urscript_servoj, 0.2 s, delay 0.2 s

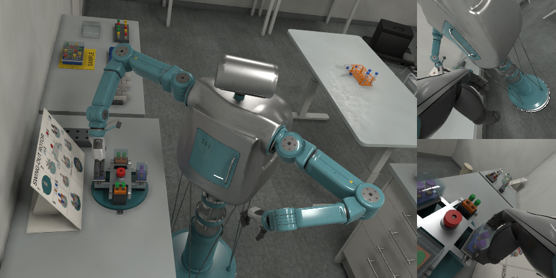R joints 76 92 -101 117 97 -30 -32, 353 -373 122, 0 -1 -100, 71 71 -1, 55, tips 15 12 124, 22 82 125, 4 83 125. L joints 54 89 -63 133 117 -69 -76, 240 275 203, 0 0 -100, 36 93 0, 53, tips 15 -13 124, 21 -81 125, 4 -81 125. Torso joints 405. Base. Camera 1151 488 1329, -68 -35 -64, -58 80 18
servoj([1.3281, 1.6142, -1.7668, 2.0372, 1.6891, -0.5291, -0.5607]) # right
rq_move(109) # right
set_thumb([0.015, 0.012, 0.124]) # right
set_index([0.022, 0.082, 0.125]) # right
set_middle([0.004, 0.083, 0.125]) # right
servoj([0.9509, 1.5462, -1.1060, 2.3188, 2.0433, -1.2010, -1.3236]) # left
rq_move(114) # left
set_thumb([0.015, -0.013, 0.124]) # left
set_index([0.021, -0.081, 0.125]) # left
set_middle([0.004, -0.081, 0.125]) # left
set_torso([0.405])
set_base([0.000, 0.000, 0.0000])

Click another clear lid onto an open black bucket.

servoj([1.3072, 1.5934, -1.7824, 2.0102, 1.6965, -0.4963, -0.5820]) # right
rq_move(148) # right
set_thumb([0.018, 0.043, 0.118]) # right
set_index([0.021, 0.063, 0.122]) # right
set_middle([0.004, 0.073, 0.123]) # right
servoj([0.9524, 1.5391, -1.1048, 2.3152, 2.0414, -1.2047, -1.3181]) # left
set_thumb([0.015, -0.012, 0.124]) # left
set_index([0.022, -0.081, 0.125]) # left
set_middle([0.004, -0.082, 0.125]) # left
